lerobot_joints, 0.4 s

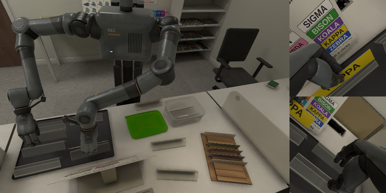R joints -12 86 -28 110 61 -13 12, 466 -423 104, 8 4 -100, 94 33 9, 43, tips 17 17 124, 26 76 125, 6 76 124, -13 40 67. L joints 78 9 -95 74 70 -64 99, 506 -163 110, -43 -14 -89, -88 -15 45, 0, tips 17 -38 124, 24 -51 125, 6 -51 124, -13 -49 121. Torso joints 728. Base. Camera 905 51 814, -73 7 -68, 3 100 7
{"right_j1.pos": -11.6, "right_j2.pos": 85.9, "right_j3.pos": -28.2, "right_j4.pos": 110.2, "right_j5.pos": 61.4, "right_j6.pos": -13.4, "right_j7.pos": 12.0, "right_grip.pos": 45, "right_thumb_x.pos": 16.9, "right_thumb_y.pos": 17.0, "right_thumb_z.pos": 123.6, "right_index_x.pos": 26.2, "right_index_y.pos": 76.3, "right_index_z.pos": 125.0, "right_middle_x.pos": 5.6, "right_middle_y.pos": 76.5, "right_middle_z.pos": 124.4, "right_ring_x.pos": -13.1, "right_ring_y.pos": 40.1, "right_ring_z.pos": 66.6, "left_j1.pos": 77.9, "left_j2.pos": 8.9, "left_j3.pos": -94.9, "left_j4.pos": 73.9, "left_j5.pos": 69.9, "left_j6.pos": -64.4, "left_j7.pos": 99.3, "left_grip.pos": 0, "left_thumb_x.pos": 16.8, "left_thumb_y.pos": -37.9, "left_thumb_z.pos": 123.5, "left_index_x.pos": 23.8, "left_index_y.pos": -51.0, "left_index_z.pos": 125.1, "left_middle_x.pos": 5.6, "left_middle_y.pos": -50.8, "left_middle_z.pos": 124.2, "left_ring_x.pos": -12.7, "left_ring_y.pos": -48.9, "left_ring_z.pos": 121.1, "t1.pos": 728.4, "forward.pos": 0.0, "left.pos": 0.0, "turn_left.pos": 0.0}

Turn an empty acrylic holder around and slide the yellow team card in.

{"right_j1.pos": -11.7, "right_j2.pos": 88.9, "right_j3.pos": -29.5, "right_j4.pos": 107.5, "right_j5.pos": 66.8, "right_j6.pos": -9.5, "right_j7.pos": 10.3, "right_grip.pos": 45, "right_thumb_x.pos": 17.0, "right_thumb_y.pos": 17.1, "right_thumb_z.pos": 123.7, "right_index_x.pos": 26.1, "right_index_y.pos": 76.4, "right_index_z.pos": 124.9, "right_middle_x.pos": 5.6, "right_middle_y.pos": 75.9, "right_middle_z.pos": 124.4, "right_ring_x.pos": -13.2, "right_ring_y.pos": 39.9, "right_ring_z.pos": 65.8, "left_j1.pos": 77.8, "left_j2.pos": 8.2, "left_j3.pos": -94.9, "left_j4.pos": 73.0, "left_j5.pos": 69.6, "left_j6.pos": -63.9, "left_j7.pos": 99.8, "left_grip.pos": 0, "left_thumb_x.pos": 18.7, "left_thumb_y.pos": -49.8, "left_thumb_z.pos": 119.5, "left_index_x.pos": 22.8, "left_index_y.pos": -43.0, "left_index_z.pos": 122.1, "left_middle_x.pos": 5.6, "left_middle_y.pos": -49.4, "left_middle_z.pos": 123.6, "left_ring_x.pos": -12.6, "left_ring_y.pos": -46.6, "left_ring_z.pos": 119.6, "t1.pos": 728.5, "forward.pos": 0.0, "left.pos": 0.0, "turn_left.pos": 0.0}
